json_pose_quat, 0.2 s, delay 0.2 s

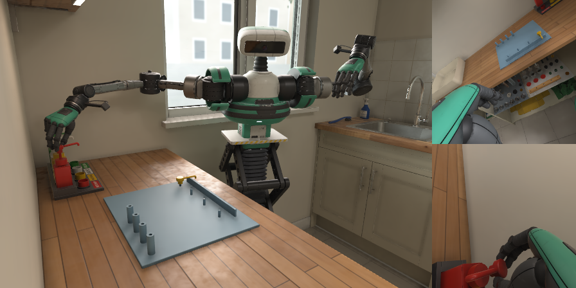R 243 -806 173, 7 -30 -95, 93 -32 17, 19, tips 14 30 123, 24 66 125, 6 63 124, -10 43 56, -22 42 50. L 298 238 337, 0 0 -100, -46 89 0, 96, tips 15 12 123, 21 -106 124, 4 -106 125, -13 -107 122, -28 -104 102. Base. Camera 1295 -510 438, -94 23 -26, 23 97 0
{"right": {"position": [0.243, -0.806, 0.173], "rotation": [0.144, 0.809, 0.567, -0.060], "gripper": 0.019, "thumb": [0.014, 0.030, 0.123], "index": [0.024, 0.066, 0.125], "middle": [0.006, 0.063, 0.124], "ring": [-0.010, 0.043, 0.056], "little": [-0.022, 0.042, 0.050]}, "left": {"position": [0.298, 0.238, 0.337], "rotation": [0.001, 0.238, -0.971, 0.002], "gripper": 0.096, "thumb": [0.015, 0.012, 0.123], "index": [0.021, -0.106, 0.124], "middle": [0.004, -0.106, 0.125], "ring": [-0.013, -0.107, 0.122], "little": [-0.028, -0.104, 0.102]}, "base": [0.000, 0.000, 0.000]}

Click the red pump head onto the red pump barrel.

{"right": {"position": [0.243, -0.807, 0.159], "rotation": [0.137, 0.808, 0.569, -0.063], "gripper": 0.004, "thumb": [0.019, 0.061, 0.111], "index": [0.022, 0.049, 0.119], "middle": [0.006, 0.050, 0.119], "little": [-0.022, 0.042, 0.051]}, "left": {"position": [0.298, 0.236, 0.337], "rotation": [0.001, 0.238, -0.971, 0.001]}}
